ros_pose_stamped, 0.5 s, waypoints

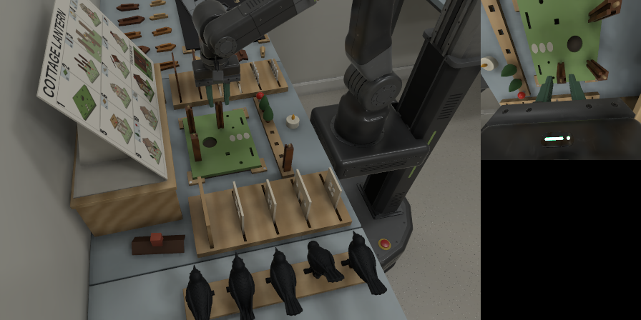R 490 -9 114, 0 0 -100, 100 1 0, 30. Base. Camera 569 724 763, -11 -62 -77, -98 20 -2
pose: {position: {x: 0.4897, y: -0.0094, z: 0.1137}, orientation: {x: 0.704, y: 0.710, z: 0.000, w: 0.001}}
gripper: {position: 0.0303}
base: {forward: 0.0000, left: 0.0000, turn_left: 0.000}

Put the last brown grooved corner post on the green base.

pose: {position: {x: 0.4452, y: 0.0491, z: 0.1608}, orientation: {x: 0.856, y: 0.517, z: 0.000, w: 0.002}}
base: {forward: 0.0001, left: -0.0002, turn_left: 0.000}
